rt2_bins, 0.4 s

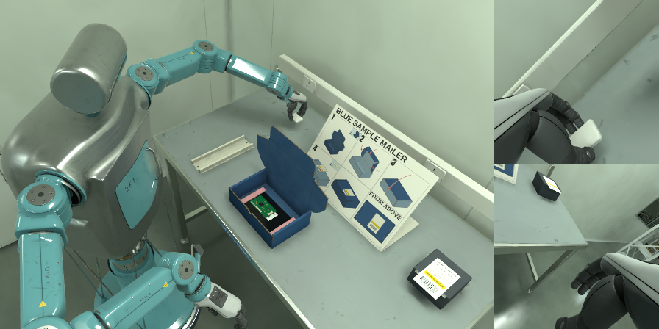R 473 -268 130, 0 0 -100, 99 -17 0, 49, tips 15 15 124, 21 78 126, 4 79 125. L 512 618 80, 0 1 -100, -64 -77 -1, 31, tips 15 -23 124, 22 -69 125, 4 -70 125. Base. Camera 616 -636 1093, -17 67 -72, 97 24 0

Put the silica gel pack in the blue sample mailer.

0 128 128 128 128 128 128 125 128 128 128 128 128 128 128 128 128 113 79 149 128 128 102 212 128 128 128 128 128 128 128 128 128 128 128 128
